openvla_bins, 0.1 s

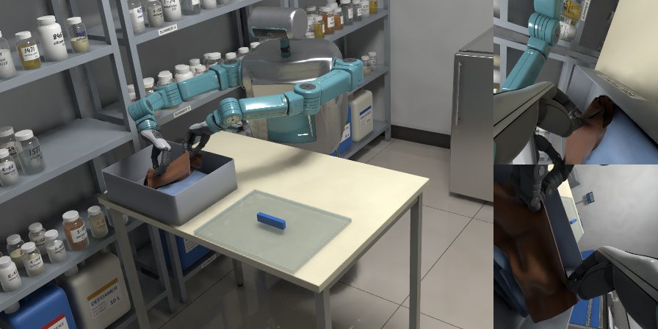R -292 25 1886, -14 99 2, 77 13 -62, 0, tips 18 45 122, 20 57 126, 5 50 123. L -191 -36 1986, -38 91 17, 70 40 -59, 0, tips 14 -44 122, 18 -57 125, 4 -54 125. Base. Camera 953, -12 -89 -44

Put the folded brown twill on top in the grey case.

131 131 127 131 128 130 1 128 128 128 128 128 128 128 128 128 131 131 127 128 128 128 0 128 128 128 128 128 128 128 128 128 128 128 128
